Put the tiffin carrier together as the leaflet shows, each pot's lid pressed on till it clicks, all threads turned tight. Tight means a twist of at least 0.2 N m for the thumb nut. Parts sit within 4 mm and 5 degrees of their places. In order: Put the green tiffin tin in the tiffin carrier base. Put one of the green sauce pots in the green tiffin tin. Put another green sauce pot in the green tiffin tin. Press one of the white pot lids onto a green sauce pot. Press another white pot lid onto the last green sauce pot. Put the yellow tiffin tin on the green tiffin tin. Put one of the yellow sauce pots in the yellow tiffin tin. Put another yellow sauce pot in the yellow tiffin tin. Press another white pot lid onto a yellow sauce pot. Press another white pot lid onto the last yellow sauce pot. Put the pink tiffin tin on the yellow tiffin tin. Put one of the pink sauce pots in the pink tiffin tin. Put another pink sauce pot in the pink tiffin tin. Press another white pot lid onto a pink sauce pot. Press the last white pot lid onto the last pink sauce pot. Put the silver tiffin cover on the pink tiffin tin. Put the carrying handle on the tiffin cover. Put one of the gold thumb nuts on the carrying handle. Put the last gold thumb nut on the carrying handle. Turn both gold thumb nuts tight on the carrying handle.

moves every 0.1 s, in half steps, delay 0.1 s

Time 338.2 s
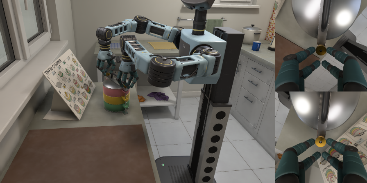C526 R454613541500600500451500413025t518479631i519520631m481514629r481486629e504554600 L490613498500600500549500587025t518520631i519479631m481486629r481514628e523567430

R497500481500356500500t500501499e493514477 L505498522500358500500
R500498484498398501500 L503498516500398500500
Rr500499500
Rt500501500
hold
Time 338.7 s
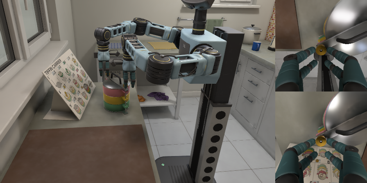C526 R453613539500600499516499401025t518480630i519521631m481517630r481483630e503556597 L490613501500600500484500599025t518521631i519479631m481483630r481517629e521566432

hold
R502500509500550500500t500498501i500496500m500499501r500501501 L502498493500548500500t500496501i500504501m500500502r500500502
R504500517500600500500t500504499i500491497m500494498r500507498 L501498486500598500500
R508500522500638500500t500514495i500478491m500480492r500520492e504488515 L499498480500638500500t501500500i500501500m500499501r500501501
R511498522500648500500t500524489i500466481m500469482r500531482e506486516 L493500480500648500500t500492496i500514494m500512495r500488495
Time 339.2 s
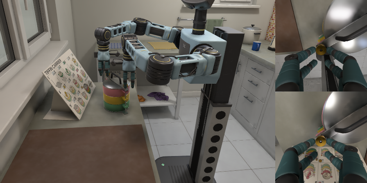C526 R454613540500600500482500402021t518480630i519518630m481514629r481487629e504556599 L490613500500600500518500598023t518519632i519480632m481483631r481517631e522567430

R515498518500650500500i500466481m500474484r500526484e507482515 L490500482500650500500t500484493i500525488m500523489r500477489
R519496516500650500500t500522491i500468483m500480489r500520488e507484515 L486500486500650500500t500486494i500524489m500520490r500480490
R523498512500650500500t500520492i500470484m500483490r500518490e507482512 L484498490500650500500t500485495i500523490m500512495r500489495
R525498508500650500500t501519493i500472486m500484492r500516492e508480509 L482498494500650500500t500487496i500521492m500508497r500492497
R525498502499650498500t501517493i500474487m500486492r500515492e507482505 L482498500500652500500t500488496i500520492m500507497r500493497
